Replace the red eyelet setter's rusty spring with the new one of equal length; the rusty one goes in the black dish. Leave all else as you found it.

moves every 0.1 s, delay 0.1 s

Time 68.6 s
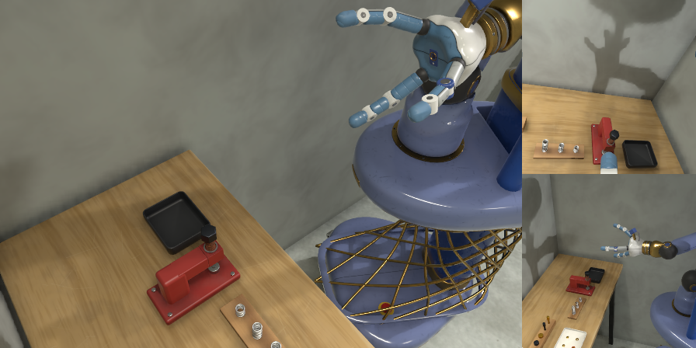C547 R535581364412515455459522588142t500418647i571541647m429541647e623556466

hold
Rt500506500i495497500m505497500
R499501500t500512500i490494500m510494500
Rt500511500i490494500m510494500
R499501500t500509499i491495499m509495499
Rt500506500i491495500m509495500
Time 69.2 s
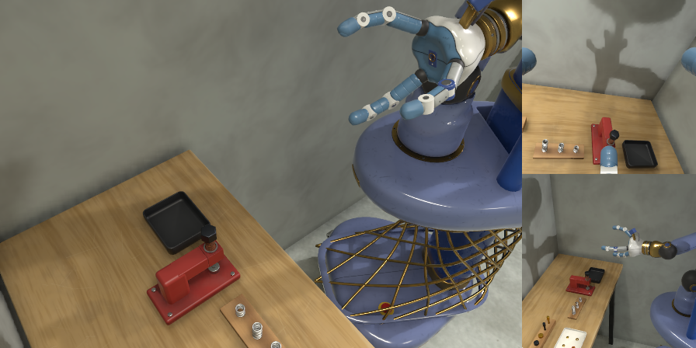C547 R535582364412515455459522588122t500431647i559534647m441534647e623556466

Rt500505500i490495500m510495500
Rt500506500i490494500m510494500
R500500500t500507500i490494500m510494500
R498502499503500501500t500508500i490494500m510494500
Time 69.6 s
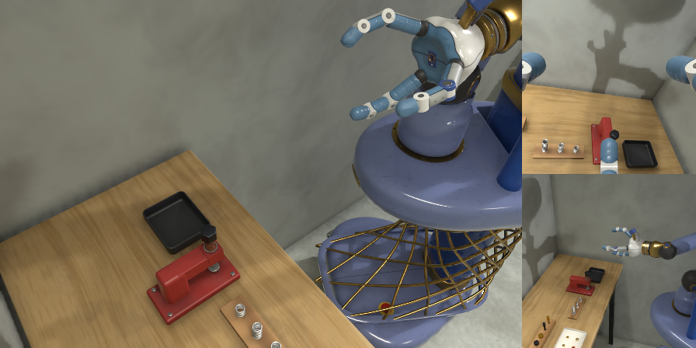C547 R535582364412515455459522588099t500438647i548528647m452528647e623556466

R494508496509500502500t500508500i490494500m510494500
R488515493517500503500t500508500i490494500m510494500e493493481
R481523490525500504500t500508500i490494500m510494500e490491473
R476531489532499505500t500509500i489494500m511494500e482490467
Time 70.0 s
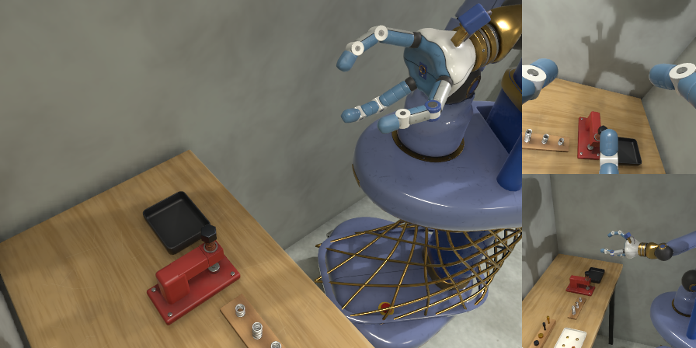C547 R530588362411521459458498591075t500448647i536521647m464521647e620553458

R471539490537497504500t500510500i495497500m505497500e474490464
R467544492540495502500t500512500i495497500m505497500e467491463
R465549495542493500500t500512500e460493465
R464552498543491498500t500505499i492495498m508495498e453496469
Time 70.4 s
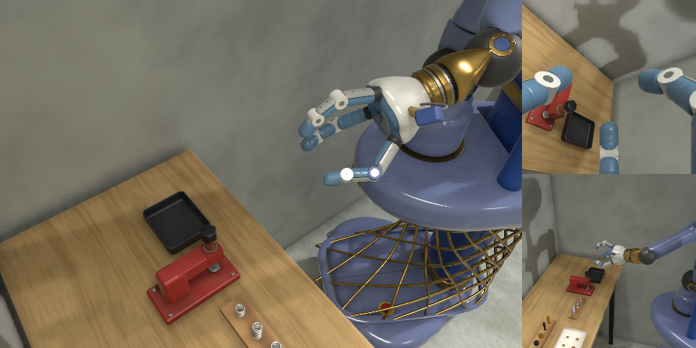C547 R516608358412538470453447571055t500462647i529517647m471517647e606549442

R465552502541488496500t500501500i499500500m501500500
R467550505537486494500t500503500i501501500m499501500
R471547507533485493500e449506491
R475541509527485493500e451508499
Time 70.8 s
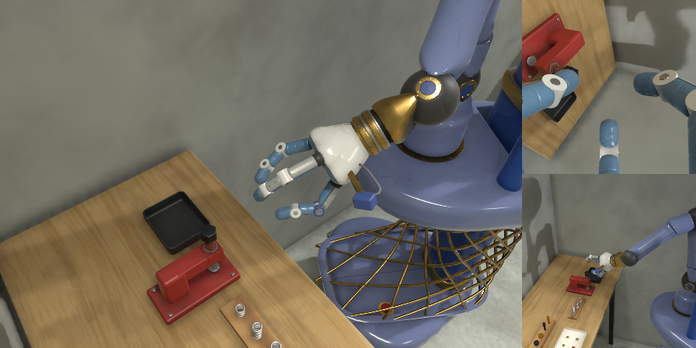C547 R503630360420557481440423522050t500466647i528516647m472516647e583550434

R478534510522486493500e457509505
R483526508517487494500e465509506
R488519507512490495500e473508507
R492512505508493496500e482506506
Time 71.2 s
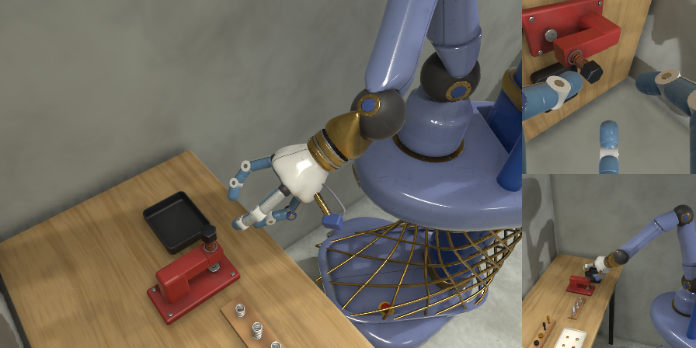C547 R495643364429569484432427489050t500467647i529517647m471517647e567554436

R496507502504496498500e491504504
R499502501
R500500501
hold
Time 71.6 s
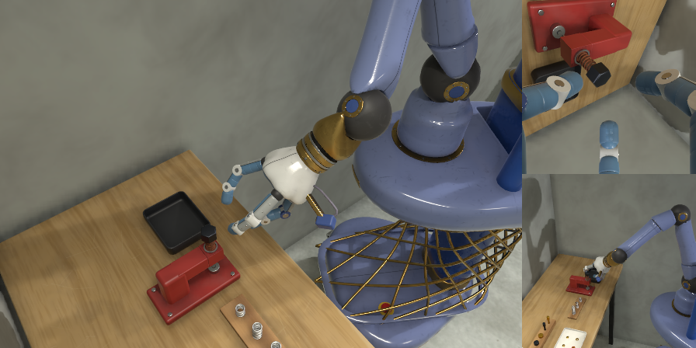C547 R494645364431571484431429484050t500467647i529517647m471517647e565555437

hold
R496507502
R492515505
R488521507
R486523507
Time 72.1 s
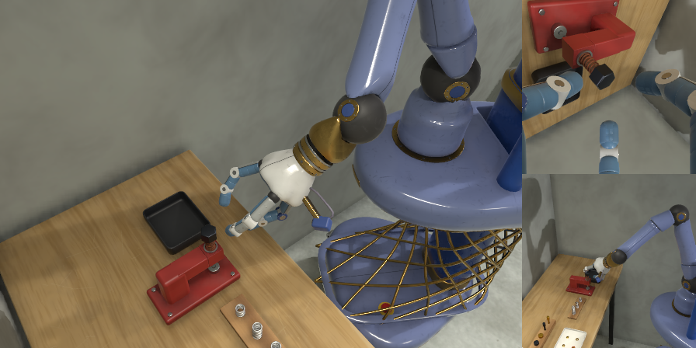C547 R492649366431571484431429484050t500467647i529517647m471517647e560557436

R485522505
R485518502
R487514499
R490511499
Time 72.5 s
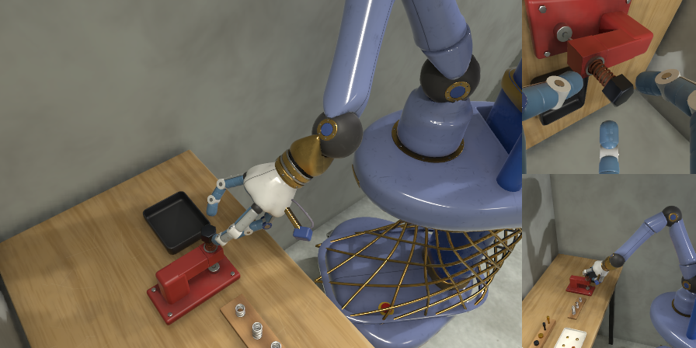C547 R485658367431571484431429484050t500467647i529517647m471517647e551562435

R494506499
hold
hold
hold
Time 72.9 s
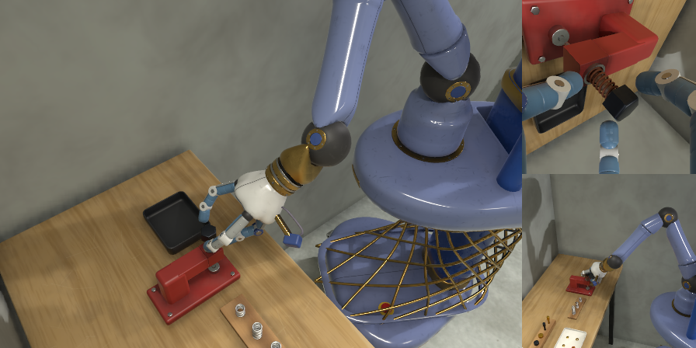C547 R483660366431571484431429484050t500467647i529517647m471517647e550563435

Ri491495502m509495502
hold
Ri490494501m510494501
Ri488493498m512493498
Ri487492498m513492497
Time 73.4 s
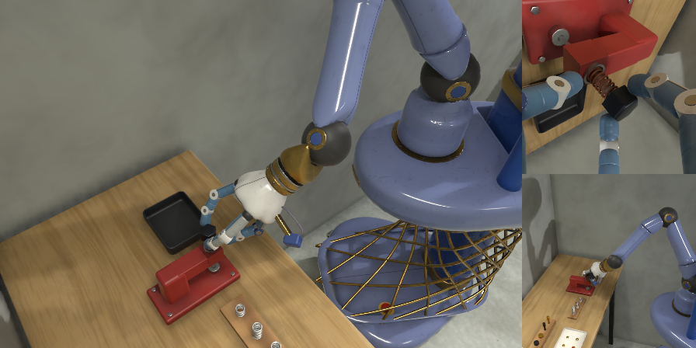C547 R483660366431570484431429484039t500467647i521512649m479512649e550563435

Ri487493497m513493497
Ri485493496m515493496
Ri484494495m515494495
hold
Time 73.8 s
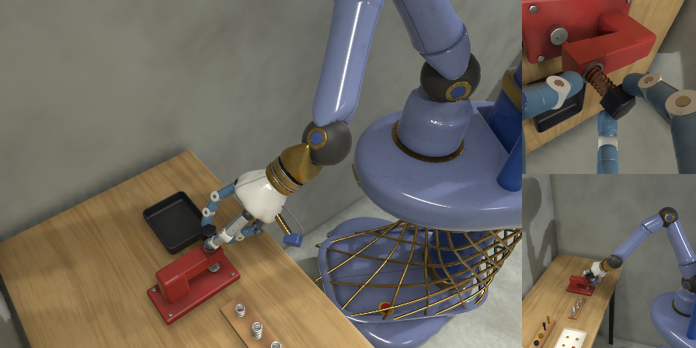C547 R483660366431570484432429484036t500467647i521510650m481509650e550563435

hold
R501492500
R501482500
R500469500
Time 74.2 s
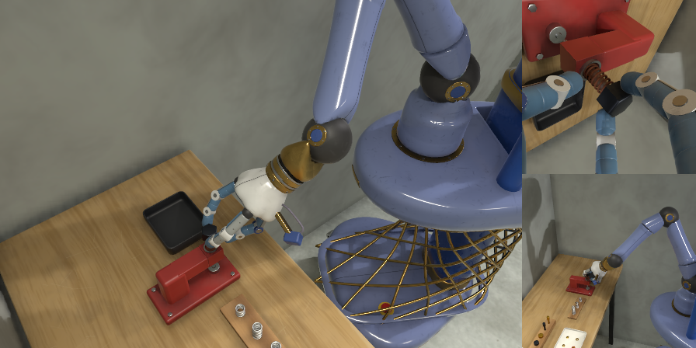C547 R483656366431571484431429484034t500467647i521507650m481506650e552561436

R501460500e523486508
R501455500e524486509
R500458500
R496468500
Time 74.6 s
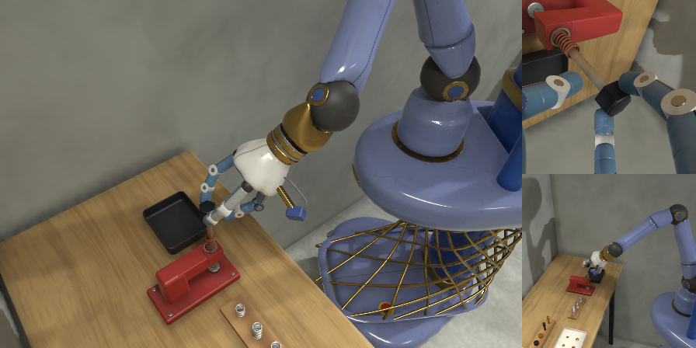C547 R483639366431571484431429484034t500467647i520506650m480506650e562556439

R489478499499501499500
R479491498497503498500
R468501498496504498500
R459506497494505498500
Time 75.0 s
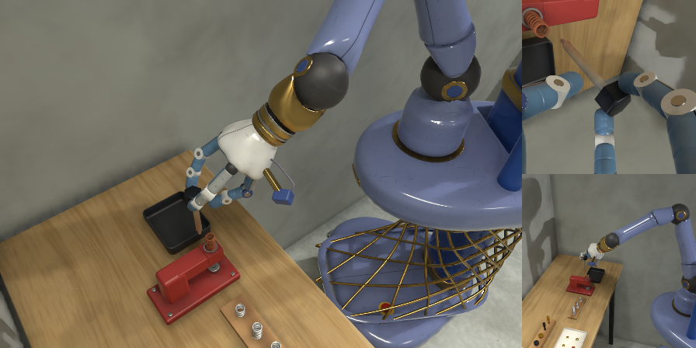C547 R475634366432572484429431489034t500467647i520506650m480506650e557558440

R454508496493506497500
R452512496492506497500
R452516497491507496500
R453520498490509496500
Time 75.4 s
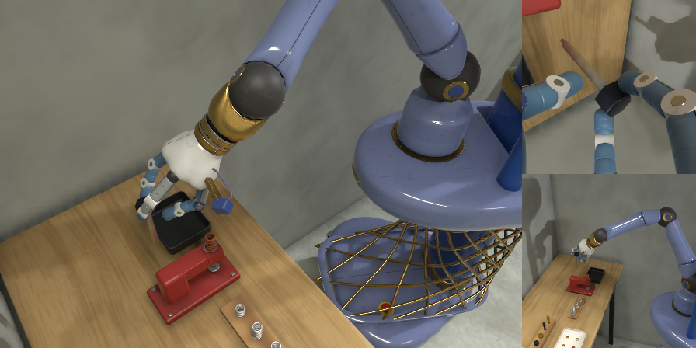C547 R454639363436575482424435504034t500467647i520506650m480506650e541570438

R455524499489510495500
R458528501488512495500
R461530502487513494500
R463531502488513494500
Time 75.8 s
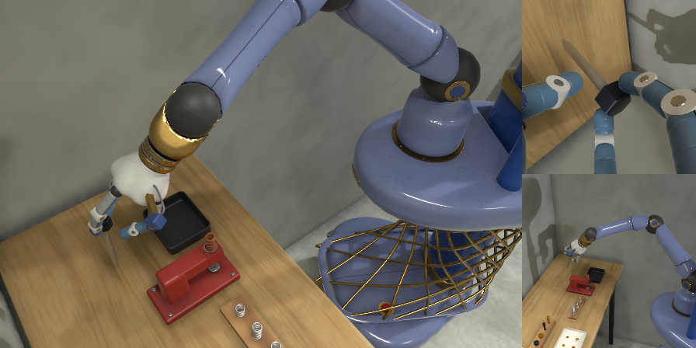C547 R436651363440578481421446527034t500467647i520506650m480506650e527585435

R464531502488513494500
R472528504488513494500
R482523505488513494500
R491516505490512495500
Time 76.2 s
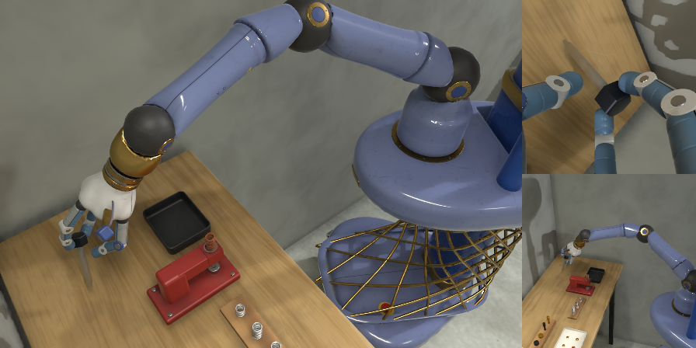C547 R425664364445581479423461551034t500467647i520506650m480506650e519600431

R496511505492510496500
R500509505493509496500
R501509505492510496500
R502510506491513494500
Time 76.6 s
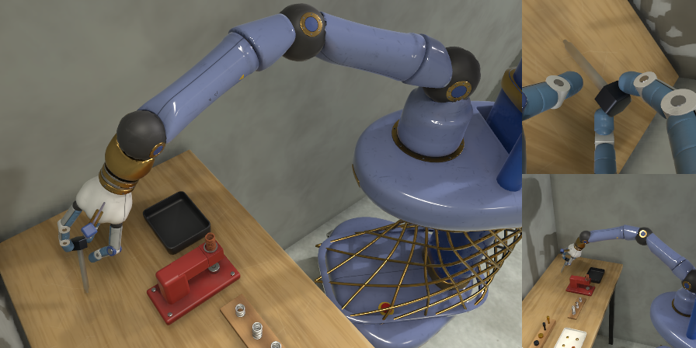C547 R424669366447582478430473566034t500467647i520506650m480506650e518602432

R503510507489515493500
R503507506491513494500
R503505505493510495500
R503505504493510495500
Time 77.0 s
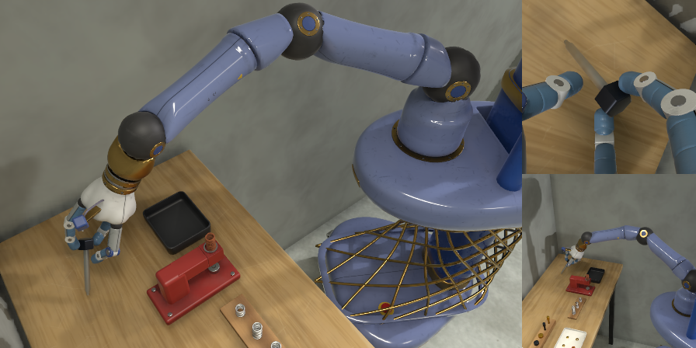C547 R425672369451584477443489581034t500467647i520506650m480506650e518603434

R504505504492512494500
R505505504490514494500
R506506505490515494500
R505505504491513494500
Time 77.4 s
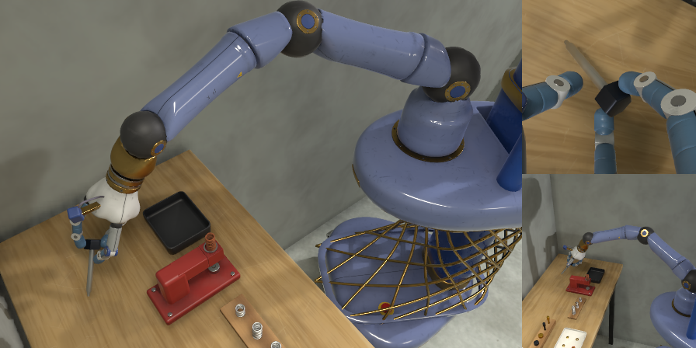C547 R427675371453585475460505592034t500467647i520506650m480506650e518602436

R505503502493510495500
R505503502493511495500
R506504502492514495500
R508506501490515494500
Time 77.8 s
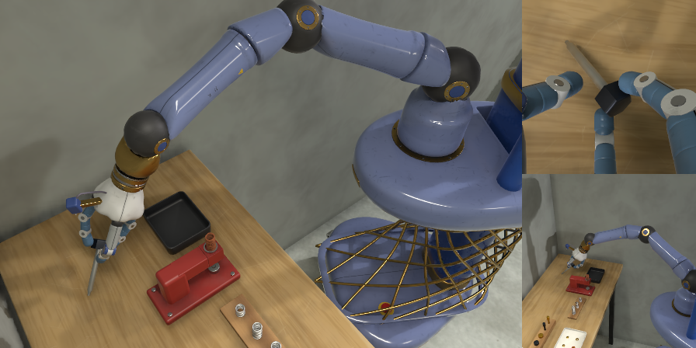C547 R429677372456586474479518596034t500467647i520506650m480506650e518601438

R508506501490515494500
R506504501492513495500
R505502500494510496500
R506503500492511496500
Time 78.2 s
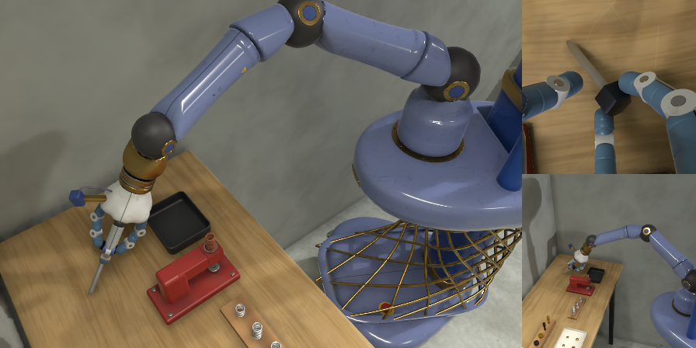C547 R432679372457586472499530595034t500467647i520506650m480506650e519600439

R508505500490514495500
R509505499490515495500
R508504498490514495500
R507503498491512496500
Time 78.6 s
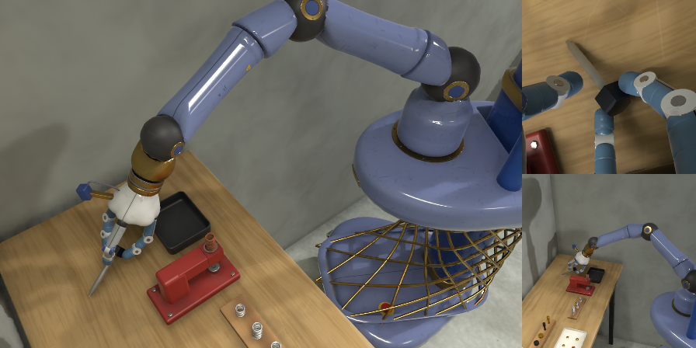C547 R436681371457585469522543587034t500467647i520506650m480506650e520597440

R506503498492510497500
R507503497491512496500
R508504496488515495500e505490495
R509505495485517495500e506489495
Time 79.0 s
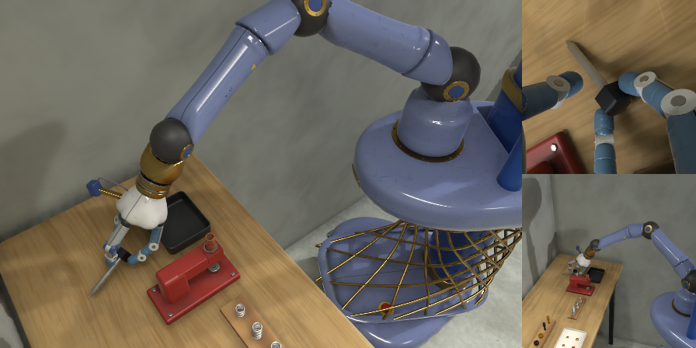C547 R438683370456583465541553574034t500467647i520506650m480506650e521594439

R509506495485517495500
R508505497488513495500
R505502497491509497500
R502500499
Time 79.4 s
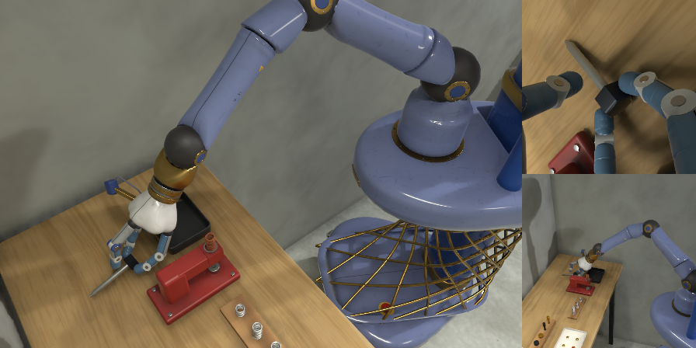C547 R442685368454579460558561553034t500467647i520506650m480506650e523591438

R501500500499501499500
hold
R500500500500500500500
hold
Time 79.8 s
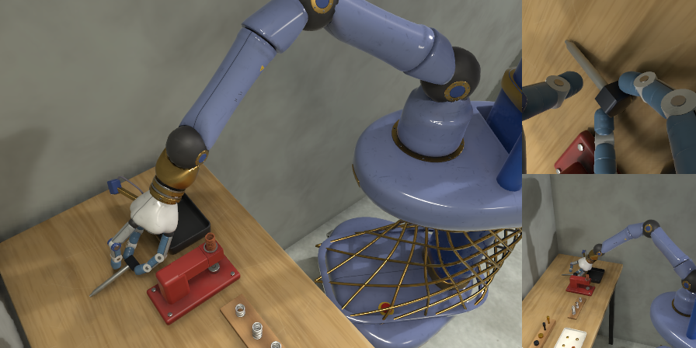C547 R442685368454579459559561552034t500467647i520506650m480506650e523591438

hold
Ri489498496m511498496
Ri496499499m504499499
Ri501500500m499500500
Rt500498500i501501500m499501500
Rt500497500i501501500m499501500
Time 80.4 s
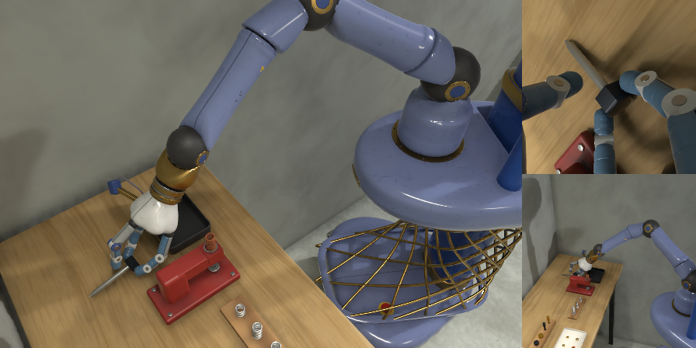C547 R442685368454579459559561552036t500467647i522507651m479506650e523591438

Rt500496500i502501499m498502499
Rt500496500i503503499m497503499
Rt500499500i503505497m496506498
Rt500501500i504506497m496506498
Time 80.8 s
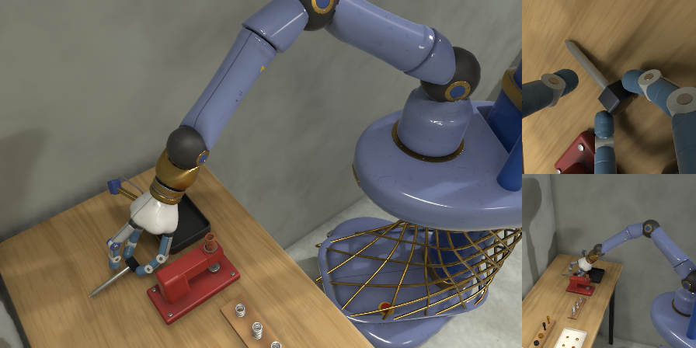C547 R442685368454579459559561552043t500462647i524509649m476509649e523591438

Rt500503500i502505498m498505498
R501499501t500504500i500503499m500503499
R502493502t500505500
R504484503t500505500
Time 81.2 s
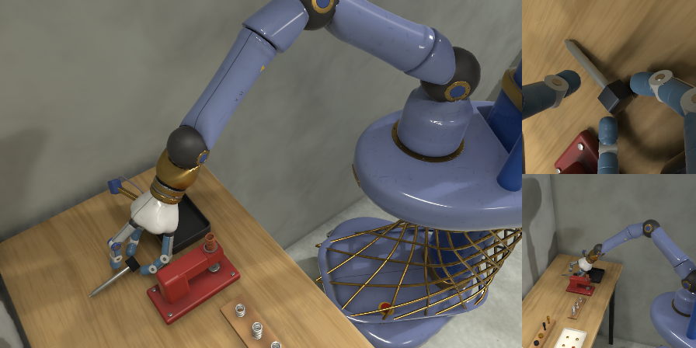C547 R442684368454579459559561552045t500467647i525514647m475514647e524590438

R509475504500499500500t500505500
R514468504499498501500
R520465506499496501500
R525465505499493501500t500501500
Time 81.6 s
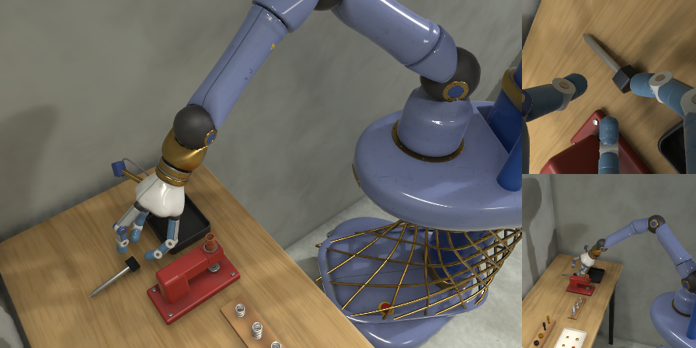C547 R448671370454578457557563553041t500471647i525514647m475514647e529581444

R529466505498492501500
R531468504498491501500
R533470504498490502500
R534472504498490502500
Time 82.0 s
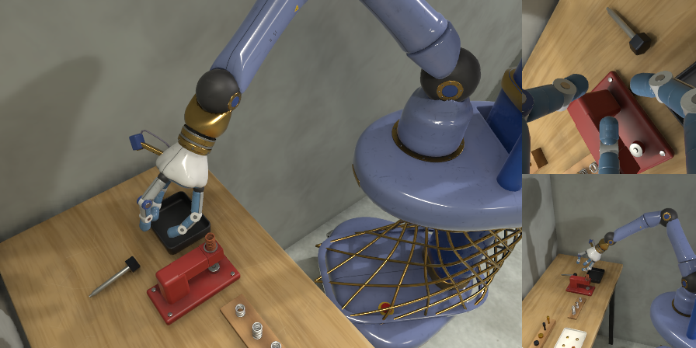C547 R461657372457575450548566558041t500472647i525514647m475514647e539572456

R537477505497490501500
R539482505497490501500
R538489505497491501500
R535495503498492500500
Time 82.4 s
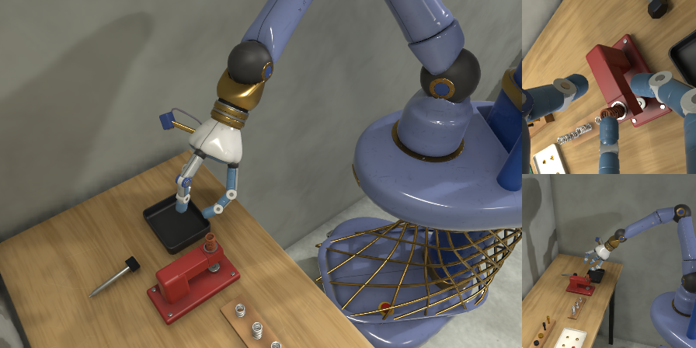C547 R477649375462572442538570561041t500472647i525514647m475514647e548568468

R526499502498494500500
R517500502498495500500
R509500501
R503500500500499499500
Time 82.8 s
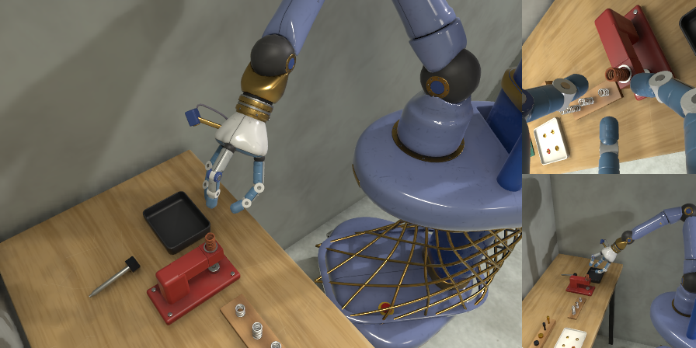C547 R486648376466570438533571562041t500472647i525514647m475514647e551568474

hold
R500500500
R500501500
R497504495
